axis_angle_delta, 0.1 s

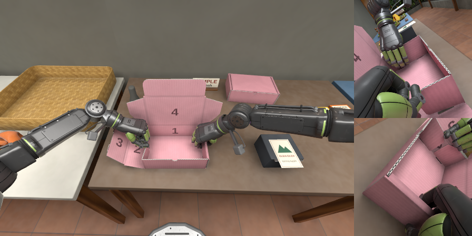R 450 -114 22, 16 -10 -98, 1 99 -10, 5, tips 16 43 121, 21 63 124, 4 64 124, -13 65 121, -27 65 110. L 434 127 49, -16 -29 -95, -3 96 -28, 0, tips 35 -65 102, 20 -42 64, 6 -40 64, -10 -38 59, -22 -37 54. Base. Head 0 49. Camera 100 1 593, 66 0 -75, 0 -100 0

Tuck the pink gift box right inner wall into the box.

right position: 0.0 -0.1 0.0; rotation: 0.76 -0.65 0.01 0.4; gripper: 0.0; thumb: 0.5 2.8 -1.8; index: -0.1 -1.7 -0.7; middle: 0.0 -0.8 -0.3; ring: 0.1 -0.3 0.0; little: 0.0 0.0 0.0
left position: -0.2 0.1 -0.6; rotation: 0.75 0.65 -0.09 0.9; thumb: 0.0 0.3 0.2; index: 0.0 0.0 0.0; middle: 0.0 0.0 0.0; ring: 0.0 0.0 0.0; little: 0.1 0.0 0.0
base: 0.0 0.0 0.0
